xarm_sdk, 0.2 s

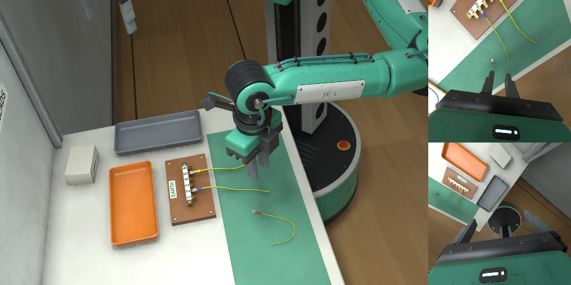R 578 -24 328, 0 0 -100, 0 -100 0, 110. L 619 354 122, -1 0 -100, -100 8 1, 24. Camera 1160 776 912, -50 -49 -72, -59 79 -13
right.set_servo_cartesian([577.5, -23.6, 327.5, 179.9, 0.1, 0.0])
right.set_gripper_position(850)
left.set_servo_cartesian([619.0, 354.5, 121.9, 179.6, -0.1, -94.6])
left.set_gripper_position(187)

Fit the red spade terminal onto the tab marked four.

right.set_servo_cartesian([577.3, -23.6, 327.6, 179.9, 0.1, 0.0])
left.set_servo_cartesian([644.0, 347.7, 84.5, 179.8, 0.3, -80.1])
left.set_gripper_position(164)
